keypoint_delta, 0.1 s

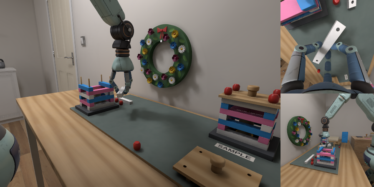R -74 165 677, 0 100 1, 100 0 -6, 22, tips 0 -24 147, 14 10 144, -12 10 145. Base. Camera 283, 0 25 97, 100 -1 0

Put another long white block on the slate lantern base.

R485479504515500503485500496t500508497i497496498m503495498 B500500500
